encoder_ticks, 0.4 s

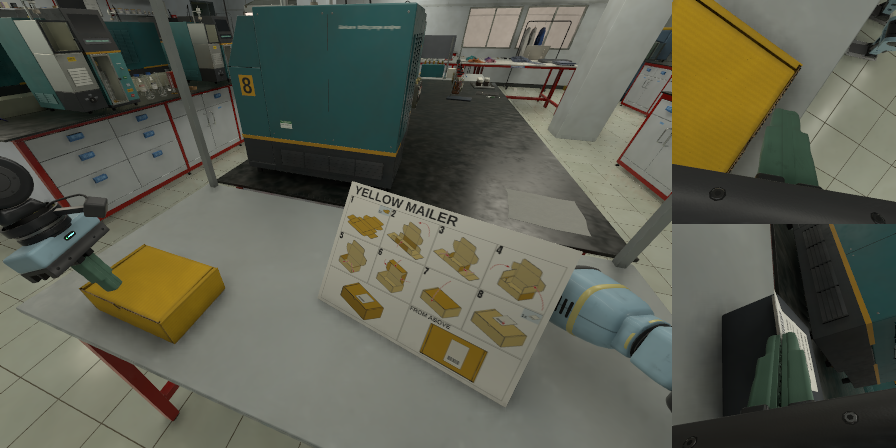R joints 77 40 -70 54 -10 29 -4, 723 -276 934, 74 66 -17, 26 -4 97, 0. L joints 108 73 -83 97 104 -89 -63, 463 410 1032, 1 -26 -96, -100 -4 0, 0. Torso joints 462. Base. Camera 165 2 1394, 80 2 -60, 2 -100 0
2923,2508,1249,2667,1930,2381,2006,0,3275,2880,1108,3153,3230,1038,1329,0,462,0,0,2048

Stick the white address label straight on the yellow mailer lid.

2920,2526,1247,2701,1930,2364,2012,0,3275,2881,1108,3155,3230,1038,1330,0,462,0,0,2048
